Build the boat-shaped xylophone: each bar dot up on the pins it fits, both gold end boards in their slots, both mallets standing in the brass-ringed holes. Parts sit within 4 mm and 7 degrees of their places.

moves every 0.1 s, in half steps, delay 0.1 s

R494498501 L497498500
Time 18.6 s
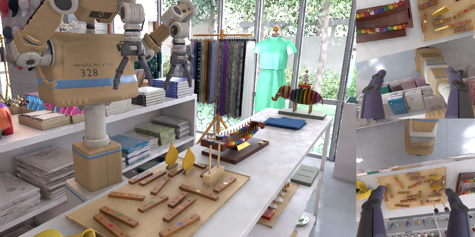C514 R461534509500600500573500569126t500426646i500574647e404462515 L502545573500600500427500431126t500575646i500426647e509461626

B500500504
B501498515
B501496529
L494496501 B502495543
L494496501 B502493556
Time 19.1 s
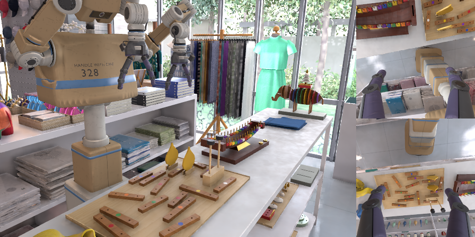C514 R464534511500600500570500572126t500426646i500574647e406462515 L502545576500600500430500428126t500575646i500426647e508461629

B503492565
B503491572
B504491576
B504491575
B503491573
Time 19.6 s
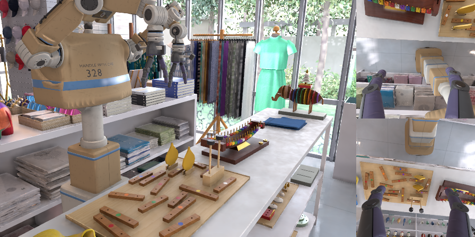C514 R480534524500600500551500586126t500426646i500574647e423462514 L501545596500600500449500414126t500575646i500426647e494461650

B503492566
B502494556
B502495545
B501496532
B501498517
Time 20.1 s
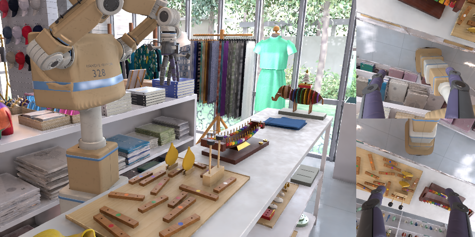C514 R492534541500600500529500596126t500426646i500574647e438462518 L495545616500600500471500404126t500575646i500426647e477461665

B500499509
B499498514
R496498499 B499497528
B498495542
B497494554
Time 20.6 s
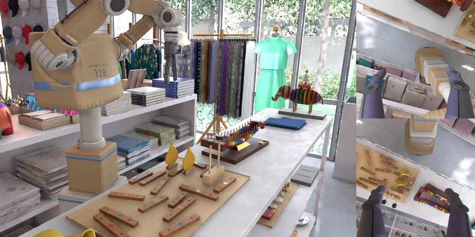C514 R494534546500600500522500598126t500426646i500574647e442462519 L492545622500600500478500402126t500575646i500426647e470461670

B497493564
B497492571
B497492575
B497492576
B497492573
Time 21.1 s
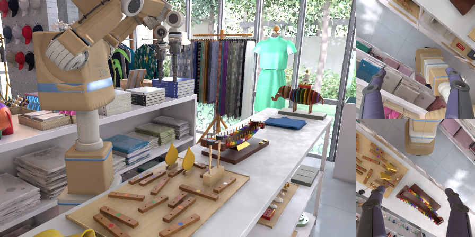C514 R497534565500600500500500600126t500426646i500574647e453462528 L479545638500600500500500400126t500575646i500426647e445461681

B497492569
B497494559
B498495549
B498496536
B499498520
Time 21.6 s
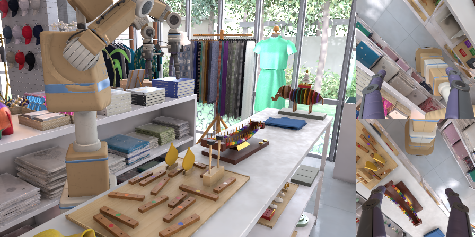C514 R496534587500600500476500597126t500426646i500574647e462462539 L460545653500600500524500403126t500575646i500426647e419461686

B499499509
B499500511
B497501524
B494501539
B492501552
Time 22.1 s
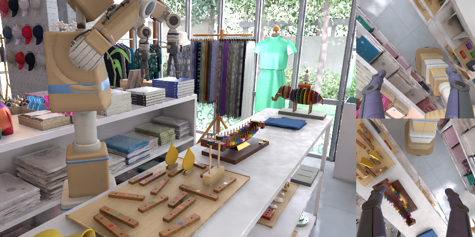C514 R495534593500600500469500595126t500426646i500574647e463462543 L454545657500600500531500405126t500575646i500426647e411461686

B491502562
B490502570
B489502574
B489502576
B489502573
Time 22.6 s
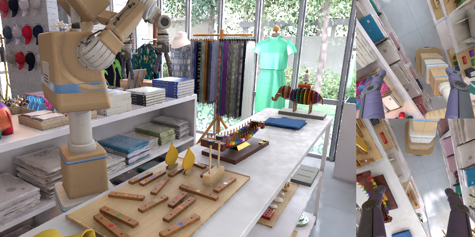C514 R481534616500600500447500585126t500426646i500574647e464462559 L427545668500600500553500415126t500575646i500426647e379461686

B490502569
B491501559
B493501549
B495501534
B497501520
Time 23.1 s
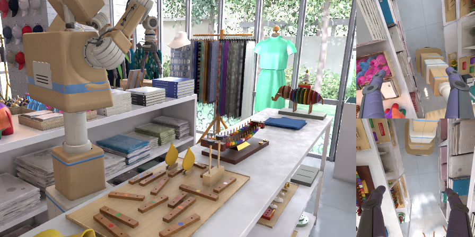C514 R465534633500600500430500571126t500426646i500574647e460462574 L401545672500600500570500429126t500575646i500426647e349461679

hold
hold
hold
R499490492504498508500 B500500500
R500480490509494518500
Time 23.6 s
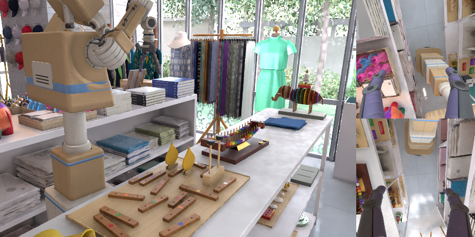C514 R464534634500600500428500570126t500426646i500574647e460462577 L398545672500600500572500430126t500575646i500426647e345461677

R512466495516488534500
R527458499525482549500
R544446500538478560500
R558440496549478564500
R574436486560480560500
